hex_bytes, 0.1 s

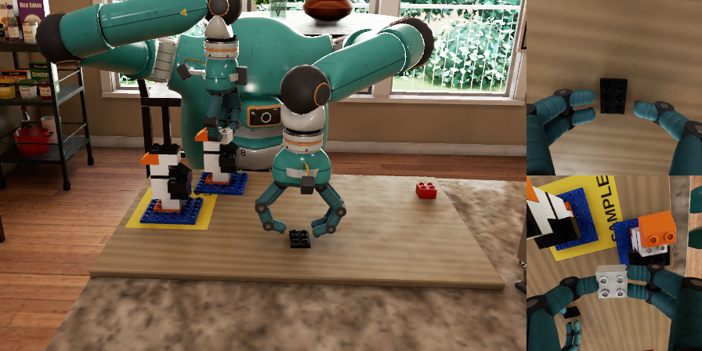R -73 309 939, -2 100 -1, 24 1 97, 26, tips 0 -24 129, 12 19 131, -12 19 131. L 61 412 767, 0 100 2, -100 0 0, 40, tips 0 29 129, 12 -28 131, -12 -28 130. Base. Camera 438, 0 38 93, 100 -1 0

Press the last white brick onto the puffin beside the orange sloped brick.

8288B97FF80080376FE91800800800800800800800800800800800800800800800AD4800800800800800800800800800800800800
